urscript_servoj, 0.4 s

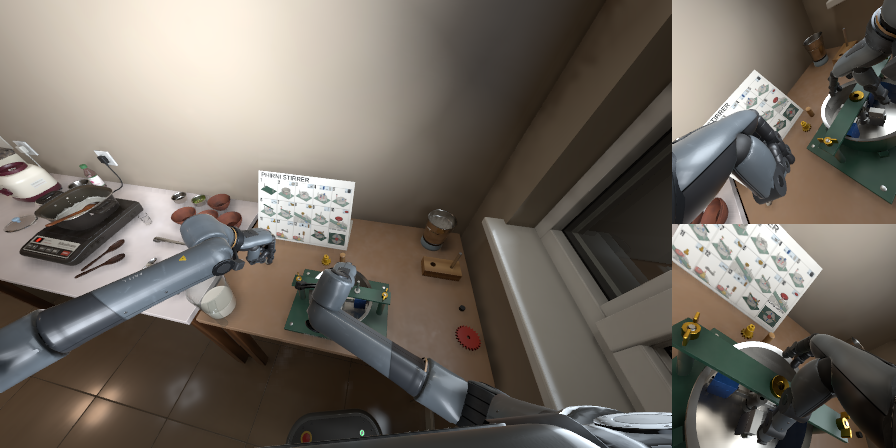R joints 9 13 -52 99 -23 -86 75, 483 -46 147, 1 -4 -100, 93 -36 3, 96, tips 17 -11 122, 29 105 124, 6 99 125, -13 40 66. L joints 26 65 -45 120 53 -48 16, 532 169 249, 0 -1 -100, -76 65 -1, 0, tips 24 -44 81, 23 -47 123, 6 -43 75, -13 -40 67. Torso joints 803. Base. Head -4 46. Camera 131 -6 799, 69 -5 -72, -7 -100 0
servoj([0.1549, 0.2238, -0.8995, 1.7342, -0.3995, -1.5019, 1.3115]) # right
rq_move(0) # right
set_thumb([0.017, -0.011, 0.122]) # right
set_index([0.029, 0.105, 0.124]) # right
set_middle([0.006, 0.099, 0.125]) # right
set_ring([-0.013, 0.040, 0.066]) # right
servoj([0.4500, 1.1418, -0.7935, 2.0917, 0.9298, -0.8455, 0.2840]) # left
rq_move(255) # left
set_thumb([0.024, -0.044, 0.081]) # left
set_index([0.023, -0.047, 0.123]) # left
set_middle([0.006, -0.043, 0.075]) # left
set_ring([-0.013, -0.040, 0.067]) # left
set_torso([0.803])
set_base([0.000, 0.000, 0.0000])
set_head([-0.0722, 0.8022])

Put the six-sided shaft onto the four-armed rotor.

servoj([0.1614, 0.2232, -0.8924, 1.7355, -0.3932, -1.5051, 1.3040]) # right
rq_move(22) # right
set_thumb([0.017, -0.001, 0.124]) # right
set_index([0.029, 0.100, 0.125]) # right
set_middle([0.006, 0.098, 0.125]) # right
set_index([0.024, -0.047, 0.123]) # left
set_base([0.000, 0.000, 0.0002])
